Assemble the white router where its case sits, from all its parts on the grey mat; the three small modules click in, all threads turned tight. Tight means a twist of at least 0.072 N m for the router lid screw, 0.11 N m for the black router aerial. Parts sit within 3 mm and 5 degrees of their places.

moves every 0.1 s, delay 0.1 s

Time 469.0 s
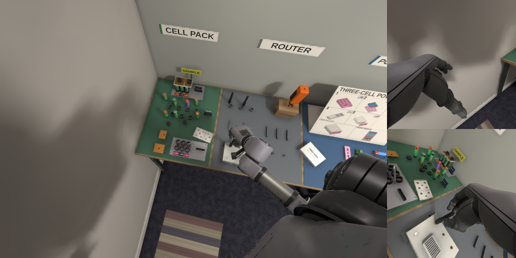C570 R545713315500600500471500596021t515528624i522565626m505564625r489540566l473537559e597646226 L436678194501596530592510462096t515512623i526395624m505394625r484394622l460398603e513616113

R500526500500486500500
R500531500500484500500
R501528500500485500500
R501521501500489501500
R500512500500494501500
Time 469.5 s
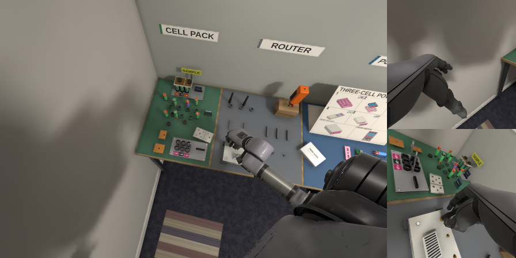C570 R546726315501600500447500585021t515528624i522565626m505564625r489540566l473537560e599646231 L436678194501596530592511462096t515512623i526395624m505394625r484394622l460398603e513616113

hold
hold
hold
Rt500504500i500496500m500497501
Rt500505500i499494500m500496501
Rt500505500i499494500m500495500
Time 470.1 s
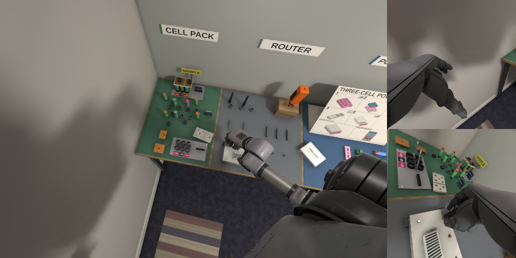C570 R546728315500600500444500583018t515530624i522563626m505563626r489540566l473537560e599646233 L436678194501596530592511462096t515512623i526395624m505394625r484394622l460398603e513616113

Rt500505500i499494500m500494500
Rt499500500i500498500m500494500
Rm500494500
Rt501510497i499494498m500497498
Rt503525491i499487495m500492494r500500497l500500498
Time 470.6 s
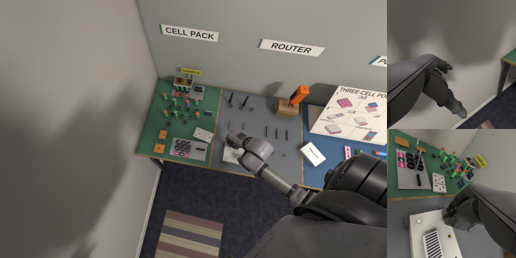C570 R546728315500600500444500583010t515532625i521558626m505556626r489540566l473537560e599646233 L436678194501596530592511462096t515512623i526395624m505394625r484394622l460398603e513616113

Rt504531487i499484494m500489493
Rr500500497l500500497
Rm500488494r500500497
Ri499483493m500487493r500500497l500500498
R499499500500504500500t504529487r500500497l500500498
R499499500500511500500t504530487r500501497l500500498
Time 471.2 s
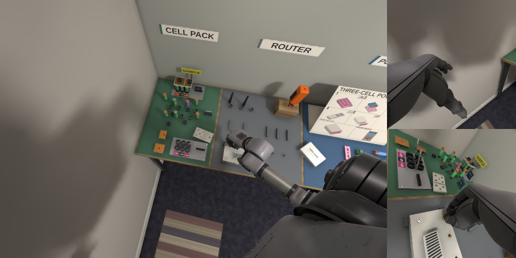C570 R546728315500600500444500583007t515535624i521558626m505556625r489540561l473537556e599646233 L436678194501596530592511462096t515512623i526395624m505394625r484394622l460398603e513616113

R498500499500517500500t505531486i499482492m500486492l500500498
R499500500500520500500r500501498l500501498
R500500500500519500500t506532485m500485492r500501498l500501498
R500500501500518500500t508534483i499482492m500484491
R500500500500516499500t509535483m500483491r500501499l500501499
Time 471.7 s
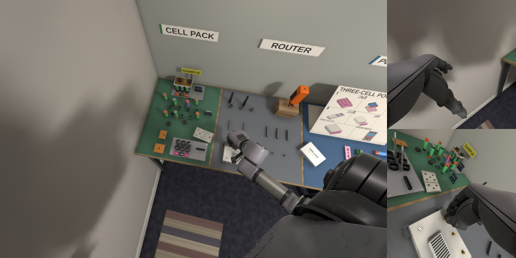C570 R546728315500600500469499595007t512535624i521556625m505557625r488541557l473538553e593648229 L436678194501596530592511462096t515512623i526395624m505394625r484394622l460398603e513616113

R500500500500513499500t509536482i498482492r500501499l500501499
R500500500500511500500t510537481i498480491m500482490
R500500500500510500500l500501499
R499500500500510500500
R499500500500510500500
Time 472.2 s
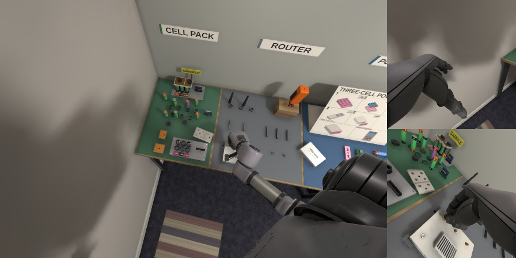C570 R546728315500600501491499600007t512535624i521556625m505557625r488543556l472540551e588650227 L436678194501596530592511462096t515512623i526395624m505394625r484394622l460398603e513616113

R500500500500509500500
R500499500499506500500
R500499500499504500500t511538480
R500500500500503500500
R500500500500503500500
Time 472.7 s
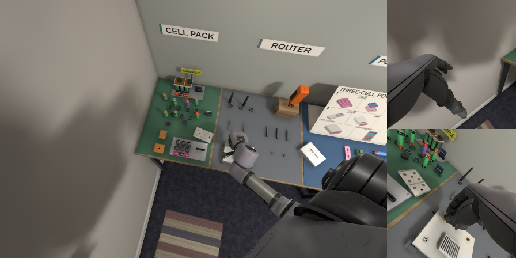C570 R545728315500600500504500600007t512535624i521556625m505557625r488543556l472540551e585651226 L436678194501596530592511462096t515512623i526395624m505394625r484394622l460398603e513616113

R500500500500504500500
R500500500500504500500
R500500500500504500500
R500499500500503500500t512538480m500481489
R500499500500503500500
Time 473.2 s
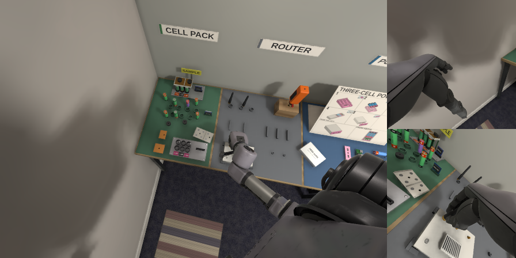C570 R545729315500600500510500599007t512535624i521556625m505557625r488543556l472540551e584651226 L436678194501596530592511462096t515512623i526395624m505394625r484394622l460398603e513616113

R500500500500504500500
R500500500500504500500
R500500500499504500500
R500500500499504500500t514538480
R500500500500499500500
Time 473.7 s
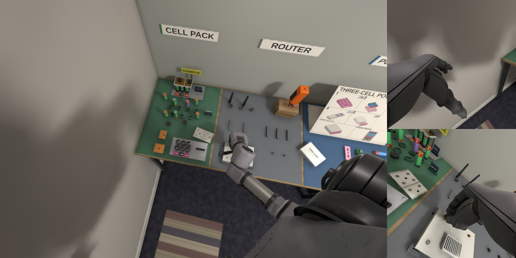C570 R545728315500600500515500599006t512535624i521556625m505557625r488543556l472540551e583651226 L436678194501596530592511462096t515512623i526395624m505394625r484394622l460398603e513616113

hold
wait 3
Rt509523492i499489496m500489495
Rt501502500i500499500m500499500
Rt500499500i500501500m500501500
hold
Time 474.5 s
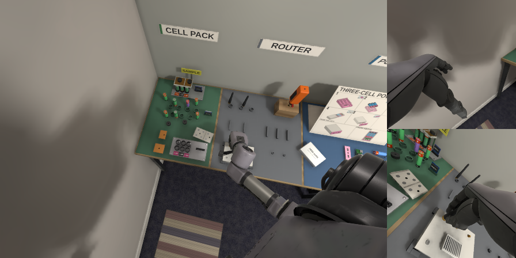C570 R545728315500600500514500599008t512534624i521557626m505557626r488543556l472540551e583651226 L436678194501596530592511462096t515512623i526395624m505394625r484394622l460398603e513616113

Rt501500499i500501499m500500499
Ri500501500m500500499
Rt501496500i500505500m500504500
Rt503494500i501509500m500508500r500498504l500499504
Rt503495500i501509500r500497506l501498505
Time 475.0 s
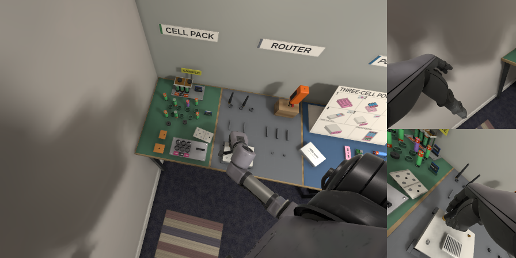C570 R545728315500600500514500599016t512530624i522561625m505561625r488543556l472540551e583651226 L436678194501596530592511462096t515512623i526395624m505394625r484394622l460398603e513616113

Rt502499500i500504500m500503500r500497507l501498506
R500496500r500499506l500499504
R500488500i500499500m500499500l500500503
R500477499i500499500r500501502l500500502
R500467499
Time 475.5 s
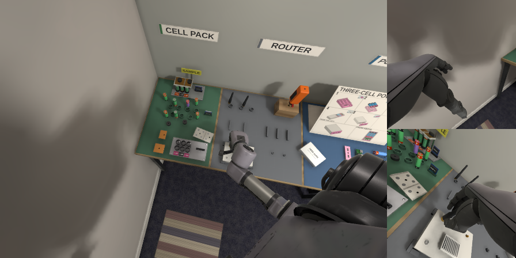C570 R546725315500600500514500599023t515528624i522566625m505566625r489540565l473538558e583651226 L436678194501596530592511462096t515512623i526395624m505394625r484394622l460398603e513616113

R500460499r500500501
R500458500
R500463500
R500471500
R500481499
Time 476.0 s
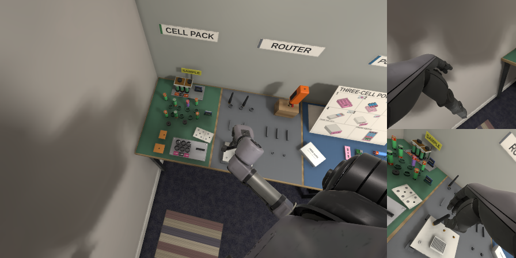C570 R545706315500600500514500599023t515528624i522566625m505566625r489540566l473538559e586649222 L436678194501596530592511462096t515512623i526395624m505394625r484394622l460398603e513616113

hold
R500498500
hold
hold
hold
R504498510t500499500i500501500m500501500
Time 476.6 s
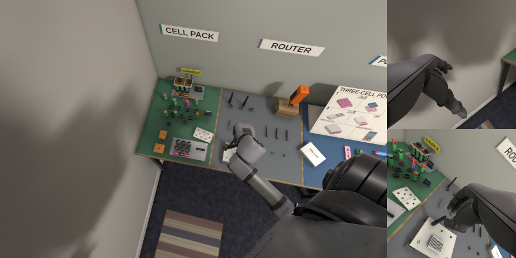C570 R546703315500600500514500599023t515528624i522566625m505566625r489540566l473538559e587649222 L436678194501596530592511462096t515512623i526395624m505394625r484394622l460398603e513616113

R508496522
R515498537500501500500
R518503545
R520505550500502499500
R521506552
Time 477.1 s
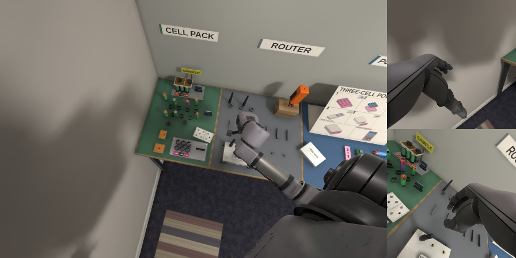C570 R552703330500600500515500599025t515527624i522567625m505567625r489540566l473538559e596649237 L436678194501595530592510462096t515512623i526395624m505394625r484394622l460398603e513616113

R521506552500502500500
R521505552
R520505552501502500500
R520506553
R520507551501502500500
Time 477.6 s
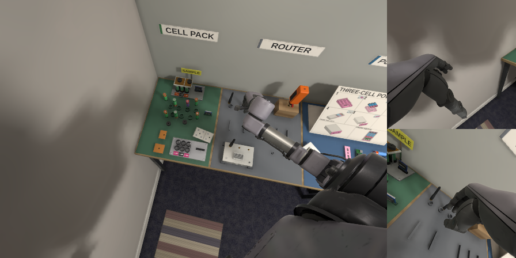C570 R563706357500600500519500598025t515527624i522567625m505567625r489540566l473538559e603644263 L436678194501595530592510462096t515512623i526395624m505394625r484394622l460398603e513616113

R519507547
R515509537
R510510526
R505507512500501499500
hold
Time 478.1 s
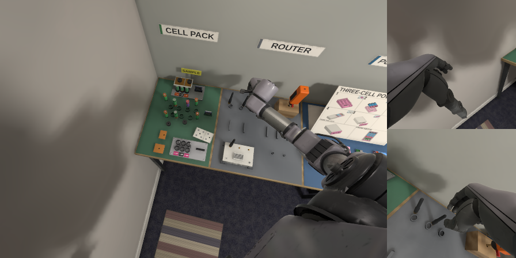C570 R571710377500600500520500598025t515527624i522567625m505567625r489540566l473538559e598642278 L436678194501596530592511462096t515512623i526395624m505394625r484394622l460398603e513616113

hold
hold
hold
hold
R499501500
hold
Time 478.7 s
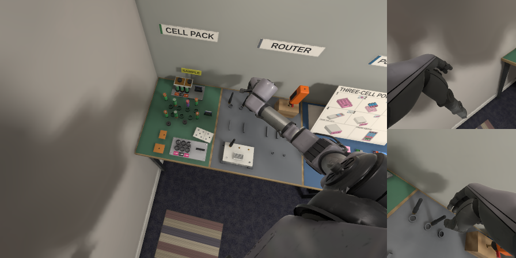C570 R571710377500600500521500598025t515527624i522567625m505567625r489540566l473538559e597643279 L436678194501596530592511462096t515512623i526395624m505394625r484394622l460398603e513616113

hold
hold
R500508500
R499517501500499500500
R499528500
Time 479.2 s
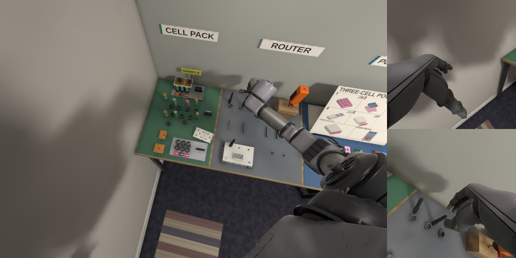C570 R571713377500600500521500598025t515527624i522567625m505567625r489540566l473538559e596643279 L436678194501596530592511462096t515512623i526395624m505394625r484394622l460398603e513616113

R500533501
R500538500
R499536500
R499529500
R500521500
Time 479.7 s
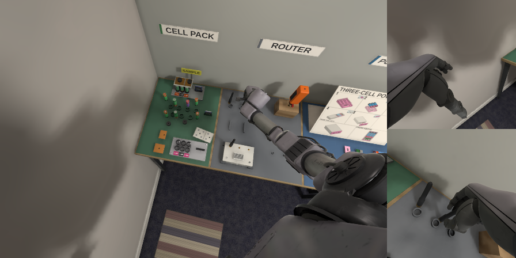C570 R571730377500600500520500598025t515527624i522567625m505567625r489540566l473538559e584647280 L436678194501596530592511462096t515512623i526395624m505394625r484394622l460398603e513616113

R500514500
R501510500
R500505500
hold
hold
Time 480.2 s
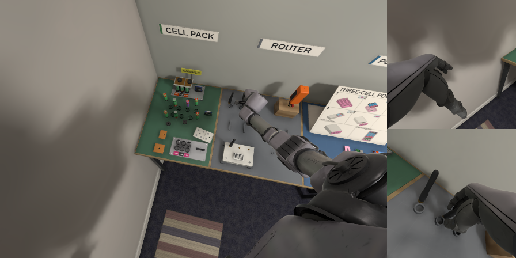C570 R571736377500600500520500598025t515527624i522567625m505567625r489540566l473538559e578648283 L436678194501596530592511462096t515512623i526395624m505394625r484394622l460398603e513616113

Rt500501500i500498500m500498500
Rt500504500i500495500m500495500
Rm500495500
Rt500504500i500495500m500495500
Rt500504500i500495500m500495500
Ri500495500m500495500
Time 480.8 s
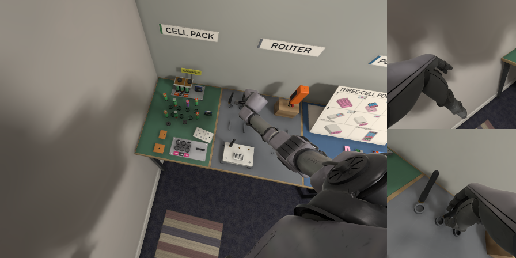C570 R570736377500600500520500598014t515532624i522561625m505561625r489540566l473538559e578648283 L436678194501596530592511462096t515512623i526395624m505394625r484394622l460398603e513616113

Rt500504500i500496500m500496500
Rt501505499i500497499m500497499
Rt502516494i499493497m500493496r500500498l500500498
Rt503525489i499488495m500488493r500500497
Rt503526489i499487495m500488493r500500497l500500497
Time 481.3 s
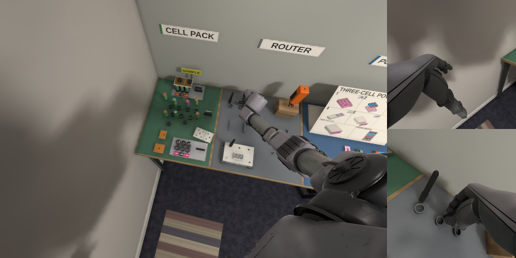C570 R571736377500600500520500598008t515535624i521557625m505558625r489540565l473538558e578648283 L436678194501596530592511462096t515512623i526395624m505394625r484394622l460398603e513616113

Rt503526489i499486494m500486493r500500497
Rr500500497l500500498
Rr500500497l500500498
Rr500500497l500500498
R500499499
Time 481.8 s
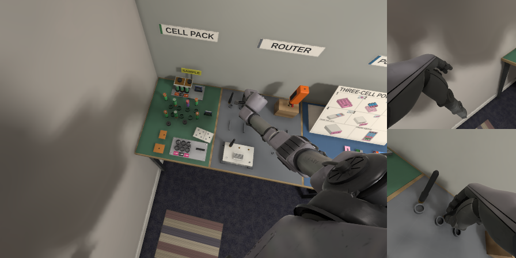C570 R570736377500600500520500598007t515535624i521557625m505558625r489540560l473538555e578648283 L436678194501596530592511462096t515512623i526395624m505394625r484394622l460398603e513616113

R499492494500498500500r500501498l500501498
R498485487500496500500
R495484470500491500500
R492488456500485499500t503525489i499487495r500501498l500501499
R492491450500482499500
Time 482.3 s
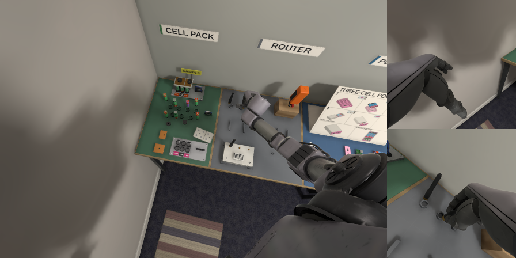C570 R569730369501600501511499599007t515535624i521557625m505557625r488541558l473539552e586649275 L436678194501596530592511462096t515512623i526395624m505394625r484394622l460398603e513616113

R491492448501481499500
R490493447501481500500r500502499l500501499
R490494447500481500500
R490494448500481500500
R490494447501481500500
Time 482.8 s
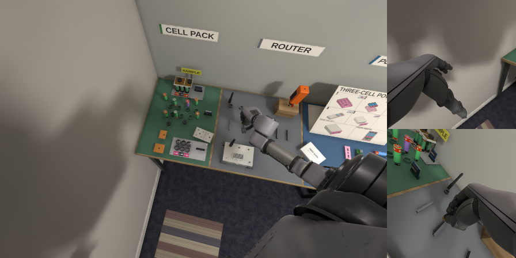C570 R564726343502600503479498598007t515535623i521557625m505558625r488543555l472540551e603646255 L436678194501596530592510462096t515512623i526395624m505394625r484394622l460398603e513616113

R490494446501481500500
R490494447501481500500
R491496453500483500500
R493498461500486500500
R495502474500491500500
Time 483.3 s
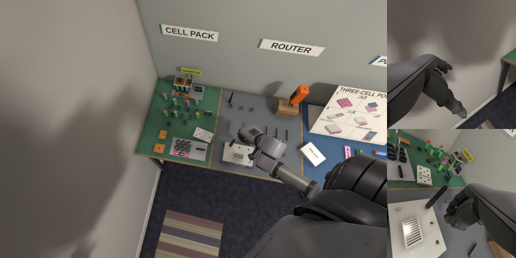C570 R559723318502600505450497586007t515535623i521557625m505558625r488543555l472540551e610640236 L436678194501596530592510462096t515512623i526395624m505394625r484394622l460398603e513616113

R497505485500495500500
R499505494
R500502498
hold
hold
R500501500
